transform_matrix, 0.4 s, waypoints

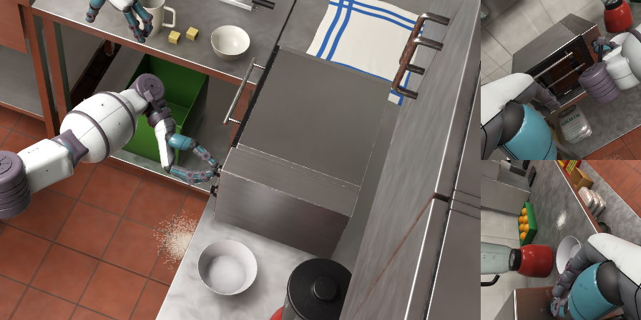R 937 36 1097, 100 -1 1, 0 -82 -57, 2, tips 21 48 153, 29 71 154, 6 71 154. L 590 259 1225, 0 0 -100, -100 0 0, 119, tips 21 14 152, 30 -130 154, 6 -130 154. Camera 1174 -900 2619, -10 54 -84, 94 33 11
right matrix: -0.008 -0.003 1.000 0.937 -0.567 -0.824 -0.007 0.036 0.824 -0.567 0.005 1.097; gripper: 0.002; thumb: 0.021 0.048 0.153; index: 0.029 0.071 0.154; middle: 0.006 0.071 0.154
left matrix: 0.001 -1.000 0.000 0.590 -1.000 -0.001 0.000 0.259 0.000 0.000 -1.000 1.225; gripper: 0.119; thumb: 0.021 0.014 0.152; index: 0.030 -0.130 0.154; middle: 0.006 -0.130 0.154

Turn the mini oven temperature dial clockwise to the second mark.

right matrix: -0.004 -0.003 1.000 0.937 -0.903 -0.429 -0.005 0.036 0.429 -0.903 -0.001 1.095; gripper: 0.000; thumb: 0.024 0.069 0.145; index: 0.029 0.056 0.149; middle: 0.007 0.062 0.150
left matrix: 0.001 -1.000 0.000 0.591 -1.000 -0.001 0.000 0.259 0.000 0.000 -1.000 1.225
